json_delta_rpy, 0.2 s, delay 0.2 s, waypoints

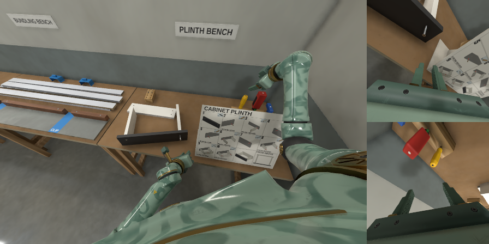R 497 -562 315, 63 -18 -75, -34 81 -48, 73. L 352 -129 78, 56 -53 -63, -21 -83 51, 22. Base. Head -20 51. Camera 103 -26 674, 59 -21 -78, -33 -94 0

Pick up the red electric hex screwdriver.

{"right": {"position": {"x": -10.5, "y": -29.1, "z": -8.6}, "rotation": {"roll": 8.9, "pitch": 0.6, "yaw": -14.1}, "grip": 0.65}, "left": {"position": {"x": 0.5, "y": 0.1, "z": -0.2}, "rotation": {"roll": -0.5, "pitch": -0.1, "yaw": -0.2}}, "base": {"forward": -0.2, "left": 0.1, "turn_left": 0.1}}
